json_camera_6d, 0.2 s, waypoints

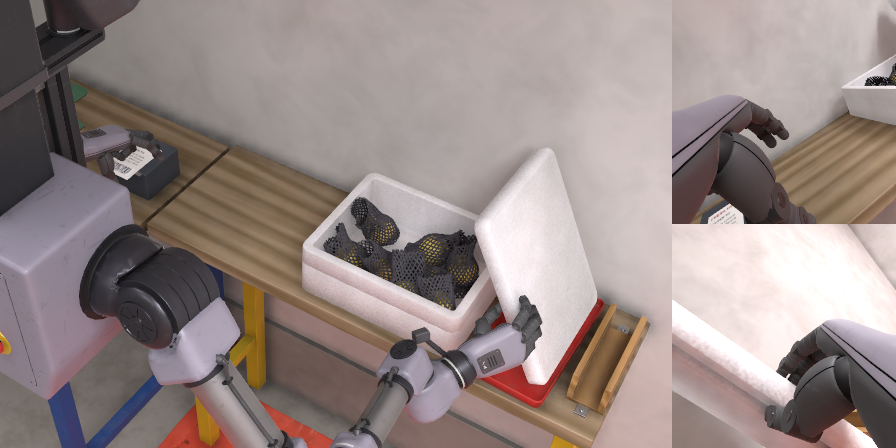R 296 138 1580, 39 -54 74, 83 -14 -54, 25, tips 15 27 124, 22 67 125, 5 67 125, -12 66 121, -31 63 109. L -378 -99 1810, 43 57 70, -66 73 -19, 82, tips 15 2 124, 25 -95 126, 5 -95 125, -11 -40 66, -27 -38 59. Base. Camera 1376, 3 -73 -69
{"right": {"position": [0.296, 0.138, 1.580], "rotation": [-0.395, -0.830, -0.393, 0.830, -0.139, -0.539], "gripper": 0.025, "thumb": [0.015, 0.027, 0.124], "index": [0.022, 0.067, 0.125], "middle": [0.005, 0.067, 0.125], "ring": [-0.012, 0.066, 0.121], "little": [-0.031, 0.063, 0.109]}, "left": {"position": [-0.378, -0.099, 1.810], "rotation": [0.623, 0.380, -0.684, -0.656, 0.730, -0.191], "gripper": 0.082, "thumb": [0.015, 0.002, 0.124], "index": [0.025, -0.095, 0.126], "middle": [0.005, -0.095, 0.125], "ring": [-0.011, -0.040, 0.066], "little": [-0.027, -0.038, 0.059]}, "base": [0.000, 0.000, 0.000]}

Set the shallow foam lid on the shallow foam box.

{"right": {"position": [0.250, 0.129, 1.601], "rotation": [-0.524, -0.800, -0.292, 0.751, -0.272, -0.601], "gripper": 0.010, "thumb": [0.017, 0.044, 0.119], "index": [0.021, 0.057, 0.122], "middle": [0.005, 0.063, 0.124], "ring": [-0.013, 0.065, 0.121], "little": [-0.032, 0.062, 0.109]}, "left": {"position": [-0.378, -0.099, 1.810], "rotation": [0.622, 0.380, -0.685, -0.656, 0.730, -0.191], "gripper": 0.082, "thumb": [0.015, 0.002, 0.124], "index": [0.025, -0.095, 0.125], "middle": [0.005, -0.095, 0.125], "ring": [-0.011, -0.040, 0.066], "little": [-0.027, -0.038, 0.059]}, "base": [0.000, 0.000, 0.000]}
